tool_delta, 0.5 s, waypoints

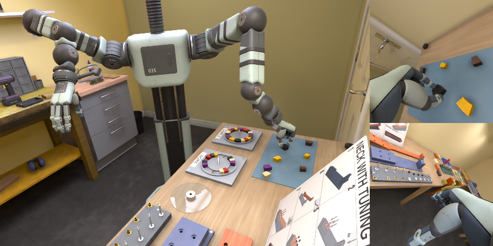R -356 254 601, 0 100 0, 1 0 -100, 81, tips 13 -10 103, 18 89 104, 3 90 105, -11 90 102. L 336 477 726, 0 100 -1, -97 -1 -24, 6, tips 13 -25 104, 13 -51 105, 5 -37 55, -9 -35 49. Base. Camera 526, -4 43 90, 100 9 0

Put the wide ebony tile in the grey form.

R500499499500500500500 L509614495500500449494t501486495i502514495m500500499r500500499 B500500500
